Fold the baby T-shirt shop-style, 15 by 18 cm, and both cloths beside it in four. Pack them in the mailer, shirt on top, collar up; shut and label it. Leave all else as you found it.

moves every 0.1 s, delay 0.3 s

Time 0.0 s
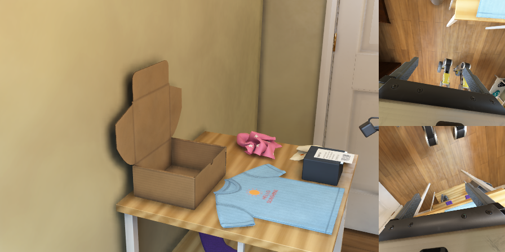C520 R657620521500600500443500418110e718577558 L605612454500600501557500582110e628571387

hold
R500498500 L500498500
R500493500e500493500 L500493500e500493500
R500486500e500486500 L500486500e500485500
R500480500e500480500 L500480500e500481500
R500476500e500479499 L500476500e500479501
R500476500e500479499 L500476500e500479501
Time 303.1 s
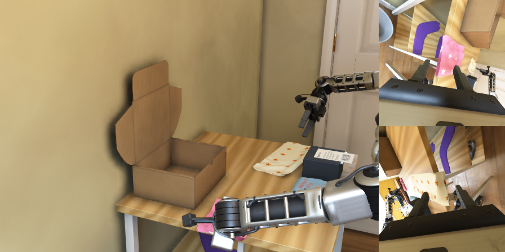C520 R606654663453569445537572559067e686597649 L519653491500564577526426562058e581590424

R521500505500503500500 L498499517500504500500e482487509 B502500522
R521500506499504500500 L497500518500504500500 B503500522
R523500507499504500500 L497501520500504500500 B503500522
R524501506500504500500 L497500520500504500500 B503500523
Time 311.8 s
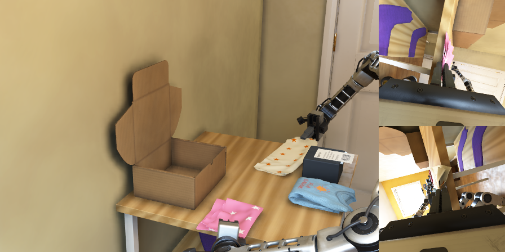C520 R604657653439528426516596524003e666588658 L520661504504525597512404525004e582619434

R500487508511498493500
R499487508510498493500
R499487508509498494500
R499486509509497495500
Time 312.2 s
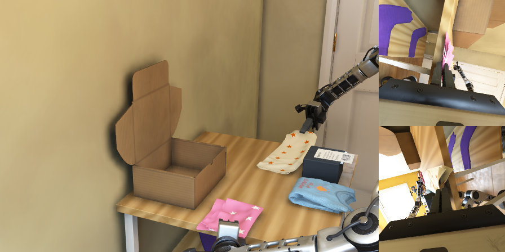C520 R604652657445546430524589540003e672580658 L520661504504525597512404525004e582619434

R499485509509497495500
R499485510508498495500
R499485509508498495500e506498498
R499484509509497495500
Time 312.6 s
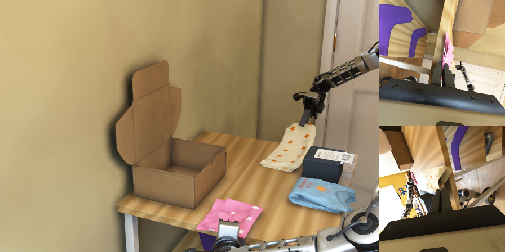C520 R604646660453560436530579553003e676575656 L520661504504525597512404525004e582619434

R499484509509497495500
R499484508509498495500
R499484508509498495500
R499484508509497495500
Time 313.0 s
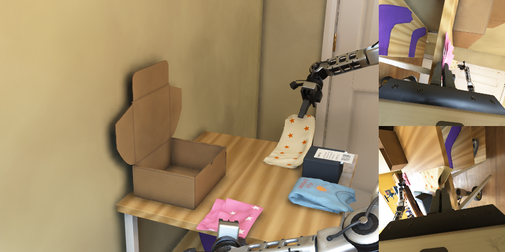C520 R603639665460572443533569564003e679574655 L520661504504525597512404525004e582620434

R499484508509497495500
R499484507509498496500
R499487506508499497500
R499491504506499497500
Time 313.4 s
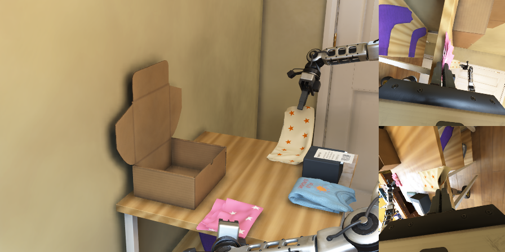C520 R603632668468582453536557574003e680572655 L520661504504525597512404525004e582619434

R499495502503499498500
hold
hold
hold
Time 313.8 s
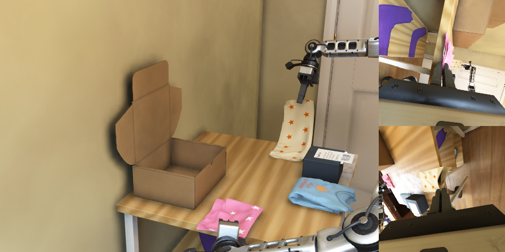C520 R603627670472588461537547580003e679572655 L520661504504525597512404525004e582619434

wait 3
R501500502
R502500504 L500502499
R503500506501500499500 Le502504501
R504500507502500499500 L500501499
R505500508
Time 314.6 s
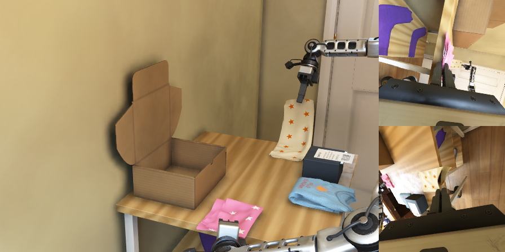C520 R603627671473588461537547580003e679572655 L520661504504525597512404525004e582619434

R505500508501500499500 L500500499
R504500507501500499500
R502500505502500500500 L500500499
R500500499503500499500
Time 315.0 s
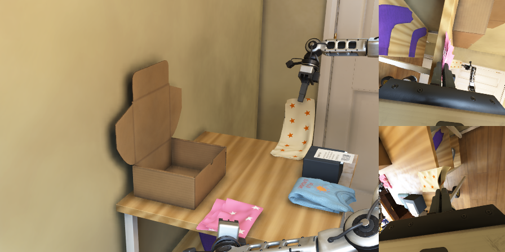C520 R605627674473589463537545581003e679572655 L520661504504526597512404525004e583620434

R497499493504500498500
R495499488507500497500
R494499485508500496500
R493499484509500496500
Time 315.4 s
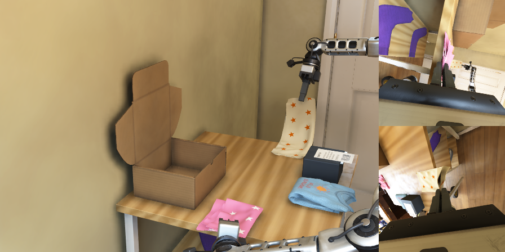C520 R606627675474590465537543582003e679572655 L520661504504526596512404526004e583620434

R494501484509500496500
R494501485509500496500
R494502485509500496500
R494504485510500495500
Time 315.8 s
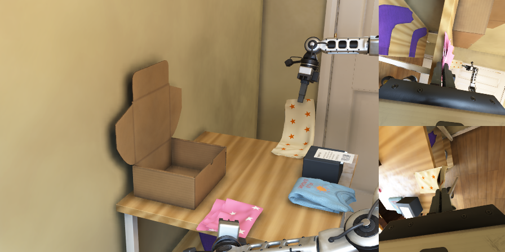C520 R603626670479595476539531587003e681570654 L520661504504526596512404525004e583620434

R493506485510500495500
R493508485510500495500
R494509486510500495500
R495510486510499495500
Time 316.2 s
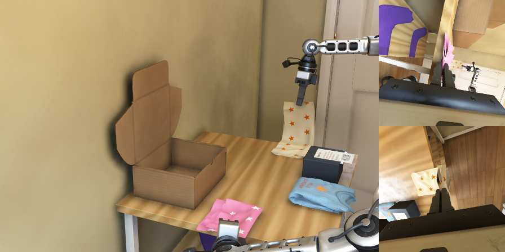C520 R601627663486598490541515590003e679570655 L520661504504526596512404525004e583620434

R495510486510499495500
R494510487510500495500
R494510487510500496500
R495510487510500496500
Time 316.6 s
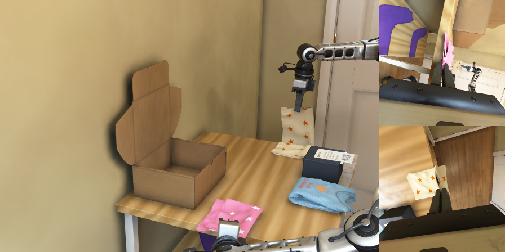C520 R598631656493600505541498591003e674574657 L520661504504526596512404525004e583620434

R495511488510500495500
R495512488510500495500
R495512488510500495500
R495512489510500495500
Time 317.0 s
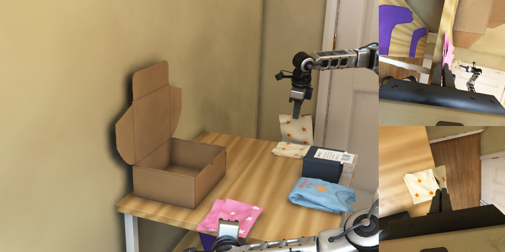C520 R595636651500598521540481590003e665582659 L520661504504526596512404525004e583620434

R495512489510500496500e474517497
R495512488510500496500
R495511488510500496500
R495512488509500496500e474511494
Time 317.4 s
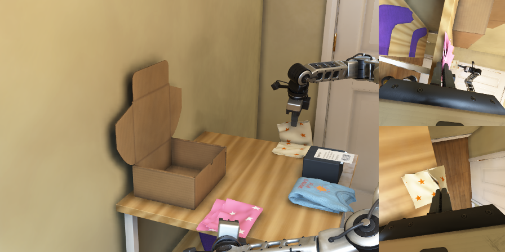C520 R593641646507593535539465585003e654592659 L520661504504526596512404526004e583620434

R495512488508500496500e473501495
R494512489508500496500e471494495
R494512489508500496500e469491494
R494512488508500496500e468492492
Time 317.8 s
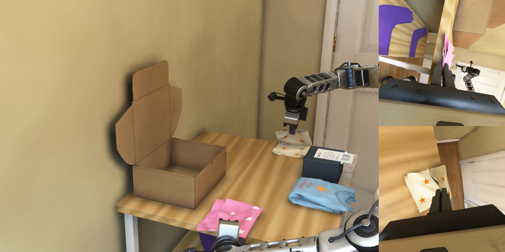C520 R591646640512587548536451579003e642598656 L520661504504526596512404526004e583620434

R495512489507500496500e470494490
R497509491506500497500e476495491
R498506494504500498500e484498493
R498503497502500499500e491501495
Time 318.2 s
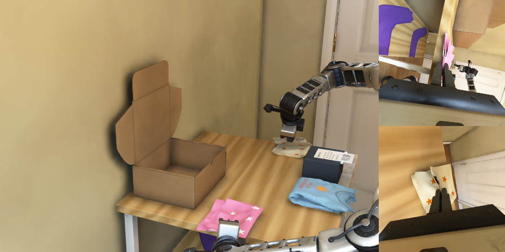C520 R588651635517579559533439572003e629595653 L520661504504526596512404525004e583620434

Re497501498
R500501499
hold
hold
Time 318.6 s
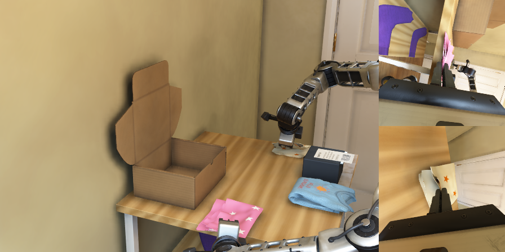C520 R587654633520574564531433568003e621594650 L520661504504526596512404525004e583620434

R500502498e497497499
R499505496499500501500e495496498
R498505495e495497498
R498505495499500500500e495498498
R498506495498500500500e495497498
